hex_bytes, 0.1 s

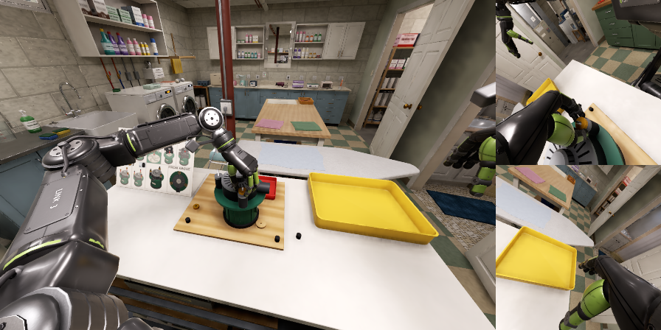R 470 216 290, 0 100 -1, 50 1 87, 96, tips 15 -12 123, 21 106 124, 4 106 125, -13 107 122, -28 104 102. L -17 344 387, 0 100 0, -90 0 44, 19, tips 15 -29 126, 24 -63 126, 7 -63 127, -10 -40 66, -21 -39 60. Base. Camera 1424, 0 55 84, 100 0 0

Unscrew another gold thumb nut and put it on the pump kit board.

800800800800800800000800800800800800800800800800800800800800800800800800800800800800F6280D79A7D87FC82D7ED7FA82C7E98008007EC8068007F2800800800
